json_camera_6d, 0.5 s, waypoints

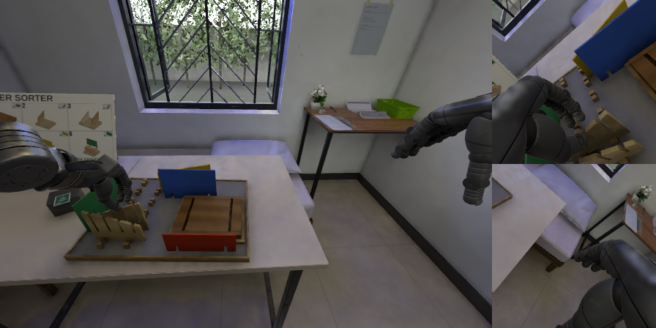R 289 10 293, -3 84 54, -12 -54 83, 96, tips 15 -12 123, 21 106 124, 4 106 125, -13 107 122, -28 104 102. L -299 90 444, -3 82 58, 3 58 -82, 14, tips 15 -32 125, 24 -61 126, 6 -61 125, -10 -40 66, -21 -39 60. Base. Camera 434, 3 -84 -54
{"right": {"position": [0.289, 0.010, 0.293], "rotation": [-0.992, 0.038, -0.122, -0.124, -0.538, 0.834], "gripper": 0.096, "thumb": [0.015, -0.012, 0.123], "index": [0.021, 0.106, 0.124], "middle": [0.004, 0.106, 0.125], "ring": [-0.013, 0.107, 0.122], "little": [-0.028, 0.104, 0.102]}, "left": {"position": [-0.299, 0.090, 0.444], "rotation": [0.999, 0.011, 0.040, 0.026, 0.578, -0.816], "gripper": 0.014, "thumb": [0.015, -0.032, 0.125], "index": [0.024, -0.061, 0.126], "middle": [0.006, -0.061, 0.125], "ring": [-0.010, -0.040, 0.066], "little": [-0.021, -0.039, 0.060]}, "base": [0.000, 0.000, 0.000]}

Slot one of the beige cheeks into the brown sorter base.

{"right": {"position": [0.289, 0.010, 0.293], "rotation": [-0.992, 0.039, -0.121, -0.123, -0.538, 0.834], "gripper": 0.096, "thumb": [0.015, -0.012, 0.123], "index": [0.021, 0.106, 0.124], "middle": [0.004, 0.106, 0.125], "ring": [-0.013, 0.107, 0.122], "little": [-0.028, 0.104, 0.102]}, "left": {"position": [-0.298, 0.104, 0.453], "rotation": [0.999, 0.014, 0.035, 0.021, 0.582, -0.813], "gripper": 0.014, "thumb": [0.015, -0.032, 0.125], "index": [0.024, -0.061, 0.126], "middle": [0.006, -0.061, 0.125], "ring": [-0.010, -0.040, 0.066], "little": [-0.021, -0.039, 0.060]}, "base": [0.000, 0.000, 0.000]}
